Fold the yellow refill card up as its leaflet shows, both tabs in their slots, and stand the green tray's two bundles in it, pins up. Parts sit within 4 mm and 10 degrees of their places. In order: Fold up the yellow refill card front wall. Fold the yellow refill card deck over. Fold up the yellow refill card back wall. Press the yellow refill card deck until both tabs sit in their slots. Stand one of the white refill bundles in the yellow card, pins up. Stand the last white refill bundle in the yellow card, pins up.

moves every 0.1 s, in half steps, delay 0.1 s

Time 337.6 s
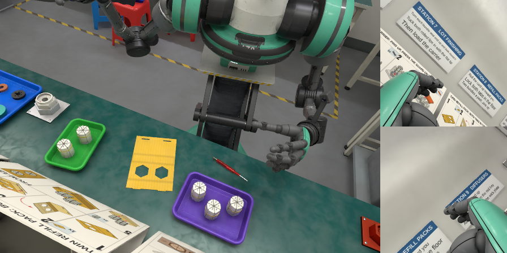C549 R426556379511490401406465493096t515488623i521606624m504606625r487607622l472604602e461639475 L552606339401489497494534594096t515512623i521394624m504394625r487393622l472396602e630655433

hold
B495501499
B483504498
B468508496
B455511494
B446512492
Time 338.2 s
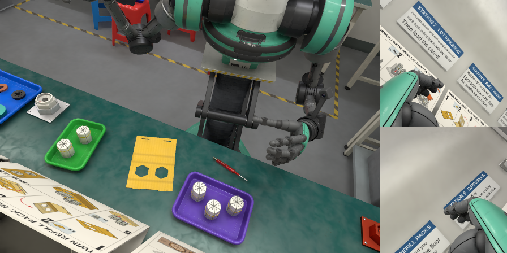C549 R430556391510490401406465494096t515488623i521606624m504606625r487607622l472604602e466639487 L555607349401490498495534594096t515512623i521394624m504394625r487393622l472396602e634655443

B444513492
B449512493
B460510495
B475506497
hold
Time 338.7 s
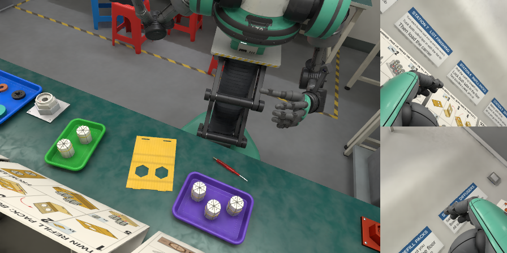C549 R439555417508490401406465496096t515488623i521606624m504606625r487607622l472604602e476639510 L563606372401489500496534594096t515512623i521394624m504394625r487393622l472396602e643654463

L496504491
hold
hold
hold
hold
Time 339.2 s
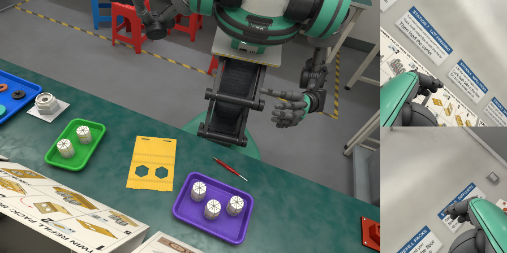C549 R438556416508490401406465496096t515488623i521606624m504606625r487607622l472604602e476639510 L562606371401490500497534594096t515512623i521394624m504394625r487393622l472396602e643655463

hold
hold
Lt502499500i500499499
Lt527482502i501494497m500494499r500498500
Lt554452492i503477488m500480496r499489496l498497498
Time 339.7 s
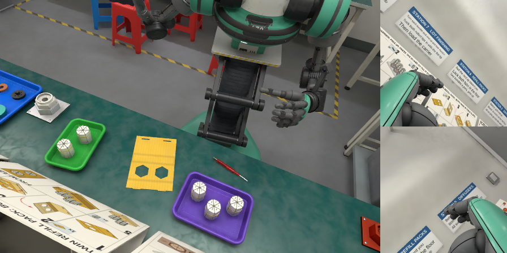C549 R438556416508490401406465496096t515488623i521606624m504606625r487607622l472604602e476639511 L562606371401490500497534594096t517511623i521394624m504394625r487393622l472396602e643655463

Lt557424473i504470481m500466488r497476488l495493495
Lt526411455i504473480m500466484r496471483l491486489
Lt490426458m500478485r497480486l490484485
Lt478456473m501489491r498490492l493488488
Lt483482489i501496495m501492492r499492492l497495494
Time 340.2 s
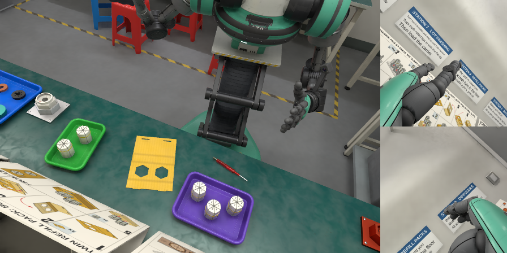C549 R438556416508490401406465496096t515488623i521606624m504606625r487607622l472604602e476639511 L562606371401490500497534594030t564401576i526360601m504352607r483362604l462381591e643655463

Lt491495499i501497496r499493493l498497496
Lt496498500l499496495
Ri498500500m500487500r500495501 Ll499496495
Ri496500500m500461491r500472499l501485506 Li500499499
Ri495500500m501443468r501440477l505454502
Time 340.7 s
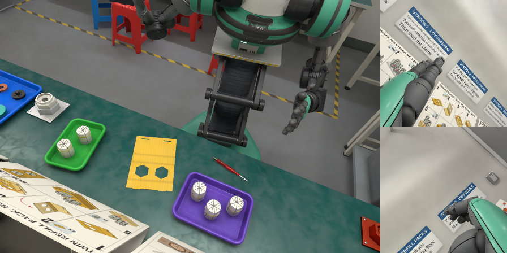C549 R438556416508490401406465496095t515488623i519606624m504591625r487598623l472602604e476639511 L562606371401490500497534594029t556396574i527357597m505347602r483355597l461380589e643655463

Rm502453453r502441452l507437478 Lt501500500
Ri498500500m502476459r505465447l506452454
Rr502492467l504480458
Rl501498479 Lt497499500
Rr500500497l500501493 Lt496499500
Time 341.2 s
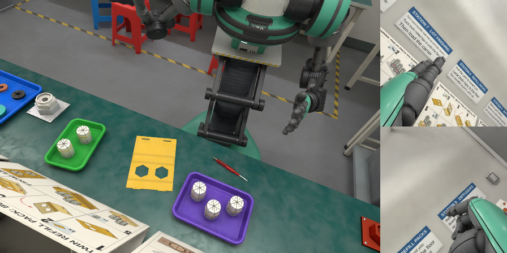C549 R438556416508490401406465496071t515488623i516605624m506543575r490540568l478538563e476639510 L562606371401490500497534594030t557396574i527356596m505347602r483355597l461380589e643655463

R505504494502498503500t500504501i499496501l501501496 L497500502498500497500t497499500
R516516478506496508500t500510501i499490501 L489504506496502491500t502501500
R529532459514490515500t500511501i500489501 L483508510493506483500t502501500
R542548439518486521500t500512500i500488497 L475512513488508477500
R550560426525482527500t500511495i500487489 L472518516486510471500
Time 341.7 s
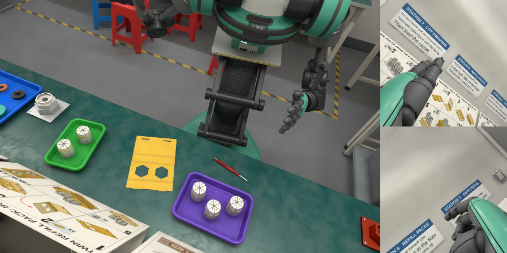C549 R444562408514499401411457487053t515500624i515592625m506543575r490540566l479539559e476638513 L559608373400500504503539592030t555396574i527356596m505347602r483355597l461380588e646654460

R557570416528480531500t500512488i501486483 L466526518483512463500
R560578413529480533500t500512483i501489486e458454514 L463532520480512460500
R562582412531478535500t501509487i502490493e451450501 L464538522477514455500
R561586415531478535500t501511492i501490498e446448488 L467542522477514452500
R561588415532478536500t500505499i500498499e441444474 L468548521476514451500
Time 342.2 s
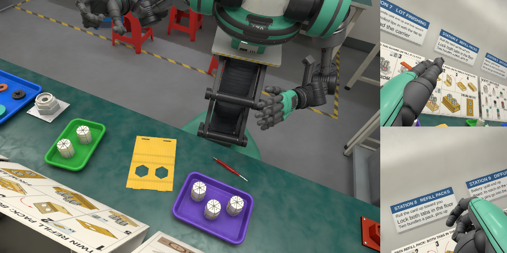C549 R460583387528530409431440460025t516517607i517572608m506543575r490540566l479539559e465627514 L550618379408537512530548582030t555396574i527356596m505347602r483355597l461379588e651650450

R560592416532478536500t500507498i501493498m500500498r500500498l500500499e437438462 L471552519477514452500
R558592417532476536500t500501500i500498500m500501500r500500499l500500501e435430449 L475552516477516452500
R556590424531478535500t500502499l500500501e439426441 L481552514478514454500
R547578435525482531500t501501500m500500501r500500501l500500501 L486544511480512460500
R538568447523484528500t500503499i500496499l500500499 L489538508482510466500
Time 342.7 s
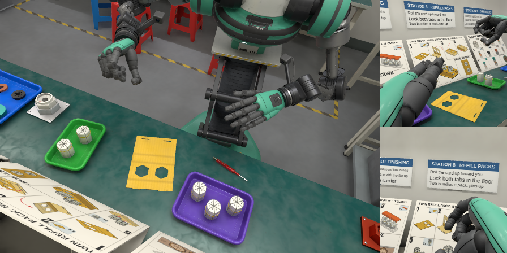C549 R473606369530558424457437435018t516523606i517568608m506544574r490540565l479539560e453614504 L545632383430570511556545569030t555396574i527356597m505347602r483355597l461379588e653647440

R533566451523484525500t501500500i500501500l500500499e474456435 L492536509485510469500
R530566450523484525500t500501500i500501500e490494433 L493538508485510469500
R532568449522484526500e510536426 L495538506483510467500
R538576444524482529500l500500501e521554417 L495540504482510466500
R544590435531478535500e529550401 L495542504481512464500
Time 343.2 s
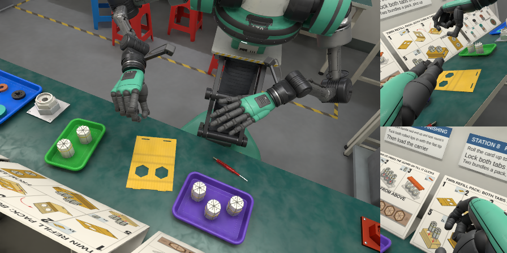C549 R481624357523578442481445419016t517525606i517569607m506544574r490540566l479539559e448609487 L544642384454588505574535557030t555396574i527356597m505347602r483355597l461379588e652644433

R546600431534476539500 L497544502483512463500
R543598433533474541500 L500540503485510466500
R537586443529478536500 L501536502487508472500
R527566455523482528500 L501528502489508478500
R517544470517488520500 L501520502491506484500
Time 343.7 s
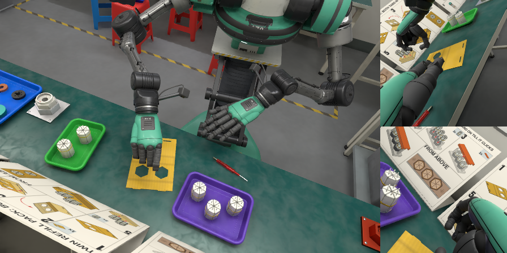C549 R491651341503596471515470406016t517525606i517569607m506544574r490540566l478539560e459619458 L544654384483598495587518546030t555396574i527356597m505347602r483355597l461379588e647642425

R508520484
L501502502
R500498500498500501500 L500498500500500500500
hold
R502502499503500500500 L493502498
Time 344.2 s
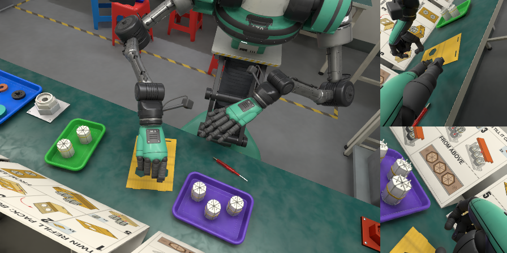C549 R492653339499597474519474405016t517525606i517569607m506544574r490540566l478539560e461619455 L544655384486599493588516544030t555396574i527356597m505347602r483355597l461379588e647641425

R504508495512502499500 L476512495
R506514491520502500500 L458522491500502500500
R508520487527502500500 L443530487l500501500
R508526484532502499500 L435534483500502500500
R505530484534502499500 L434540482
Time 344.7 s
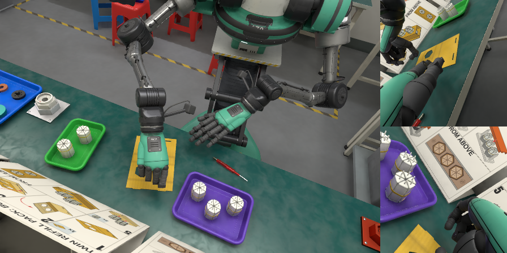C549 R493657338500599489517489402016t517525606i517569607m506544574r490540566l478539560e465619449 L535660382486599493589515544030t555396574i527356597m505347602r483355597l461380589e640642423

R504532485532500499500 L443540480498502501500l499496495
R502528489524500499500 L458536484
R501520492517500500500 L472524489l499496495
L486512495
R500500500503500500500
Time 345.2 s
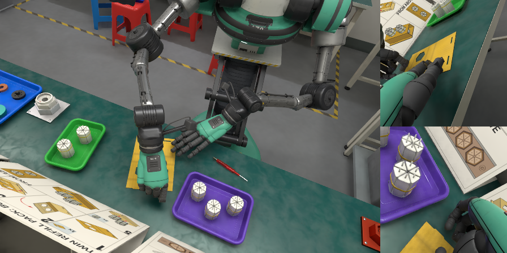C549 R493664336501599512517511402016t517525606i517569607m506544574r490540566l478539560e474616437 L524669378486599493589515543030t555396574i527356597m505347602r483355597l461379588e629643422

hold
L500500500
hold
R500500500
R502504499
R500506497
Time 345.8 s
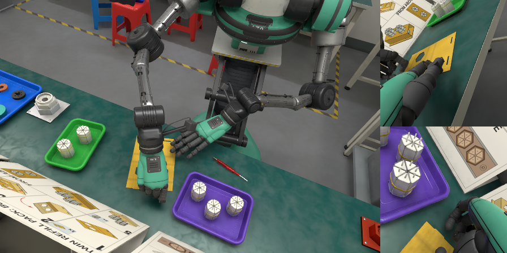C549 R493664336500599512517512402016t517525606i517569607m506544574r490540566l478539560e474616436 L524669377486599493589516543030t555396574i527356597m505347602r483355597l461380588e628643422

R502508496
R499510496
R499510496
R499510496
R501508494
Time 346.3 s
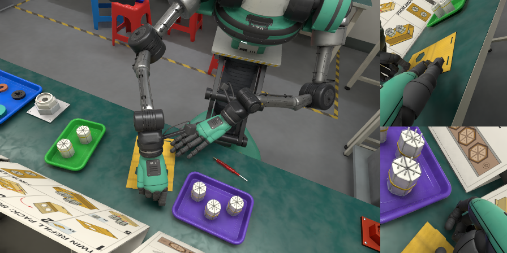C549 R493667335500599512517512402016t517525606i517569607m506544574r490540566l478539560e476616435 L524669378486599493589516543030t555396574i527356597m505347602r483355597l461380588e628643422

R501510494
R500498503
Ri499503502
R500498503
hold
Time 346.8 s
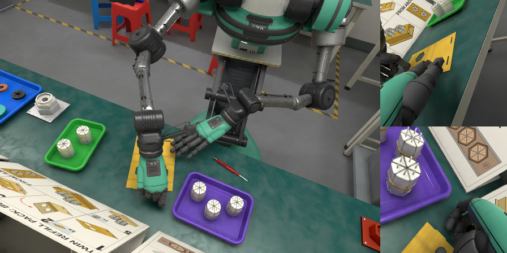C549 R493667334500599512517512402016t517525606i517568607m506543574r490540566l478539560e476616435 L524669377486599493589516543030t555396574i527356597m505347602r483355597l461379588e628643422

Ri500500501
hold
R501502502 L499506498
R501502504497502500500 L498518497
R500504507 L497528500
R499504508496500501500 L501528502
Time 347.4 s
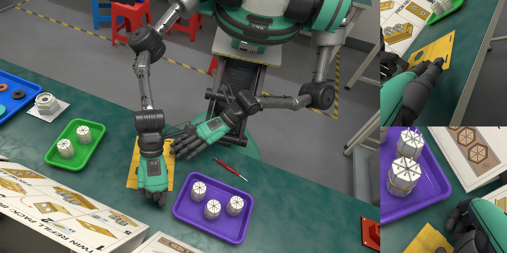C549 R494667335501599511516510402016t517525606i517568608m506543574r490540566l478539560e476617436 L523672377486599493589516543030t555396574i527356597m505347602r483355597l461379588e628643422

R500506507 L504526502
L507528502m500501501
L507528502m499503504
L504524502i500503503m499505506r500501501
hold
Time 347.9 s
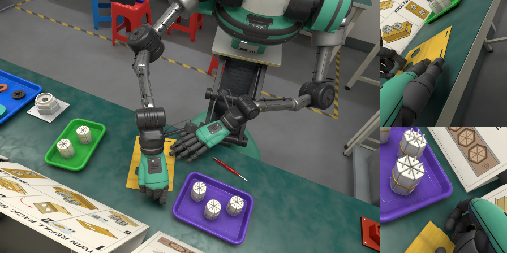C549 R494667336500600509516508402016t517525606i517569608m506543574r490540566l478539560e474618437 L524676377483598491589520542034t555396574i527353592m504341595r482353595l461379588e630645424

Li500504505m500508509r500503504
Ri500501500 Li500505507r500503504
R498504504 L503518500i500506507r500504504
R498504507 L503524500r500504504
R497504510 L504528502m500508509
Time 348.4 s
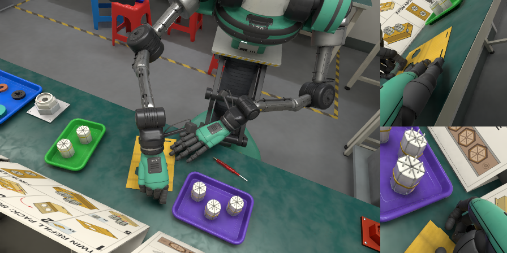C549 R494667336500600509516509402016t517525606i517570608m506543574r490540566l478539560e474618438 L523676377481598490588521542033t555396574i527354593m504342596r482354596l461379588e630645425

R498504511i500499500 Li500506507m500508510r500504504
R499502508 Li500507509m500509511
Li501508510m500510512r501504505l500501500
R498498501i500497500 Li501508509m500511512
R497494500 Li501509510m500511513
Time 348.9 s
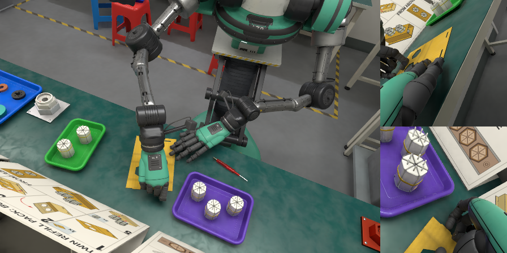C549 R494667338500600509516509402017t517525606i517571608m506543574r490540566l478539560e473618439 L523676377480597490588522542033t555396574i527354594m504342596r482354596l461381590e631645425

R497486500500500500500 Lm500512513r501505506l499496495
R498480501i500496499 Li500509510m500512514
R500474503 Li500510511m500513515l499496494
R499468506497500500500i501495498 Lm500514515
R498466511493500500500 Lm500515516l500498497
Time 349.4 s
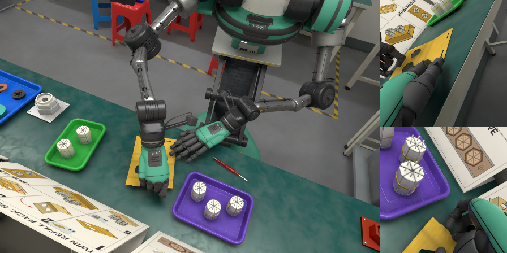C549 R494661338500600508516508402017t517525606i517570609m506543574r490540566l478539560e471617440 L523676377479597490588523542032t555396574i527355595m505344598r482355598l461379588e631645425

R499466516487500500500i501495498 Lm500516516r500504505
R500470520483500500500 Li500509510m499516516l500501500
R499474526476500501500i501494498 Lm499517516r500504504l499498497
R499482528473500500500 Li501509509m499516516
R499492528473500500500 Lm500516516r501501501
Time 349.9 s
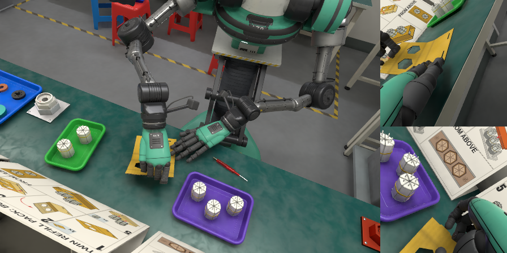C549 R494654342499600492516492402017t517525606i517570608m506543574r490540566l478539560e465618447 L523676377479597489588524542031t555396574i527356597m504345600r482356599l461380589e631645425

R499508523474498502500i501493497 Lm500517516r501503502
R500520513474498502500 Lr501503502
R501530504478500501500 Li500509509r501503502
R502538499483500500500i501494499 Lm499518516r501501502
R502542499488500501500i501492499 Lm499518517
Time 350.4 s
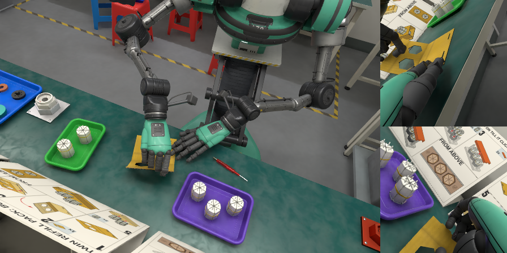C549 R494655344499595468516469406018t517525606i517572607m506543574r490540566l478539560e460622461 L523676377479597489588524542030t555396574i527357597m505345600r483357599l460379588e631645425

R501542502 Li500509508m499518517
R501538504503498500500i502488497
R500532507510498500500i502487496 Lm498519517r500501501
R500522507514498499500i502489496 Li499509508
R503518508514500499500 Li499509509
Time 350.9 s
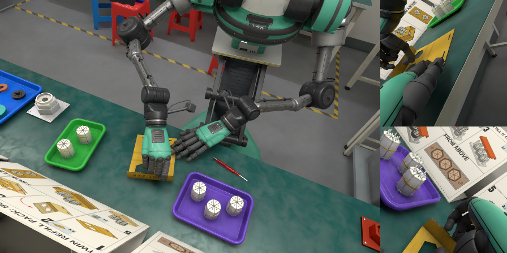C549 R494661344499595469516470406014t517525606i518565607m506543574r490540566l478539560e461624461 L523675377479597489588524541029t555396574i527358597m505346601r482357599l460379588e631646425

R504518509517500500500i500496499 Li499509509r501500500
R504516512522500499500i500499500e498488487
R501514512524500499500i500501500 Lr501499499
R498514511527500500500i499502501 Li500508508m499519517
R499512508526500498500i499502501 Lr500499499
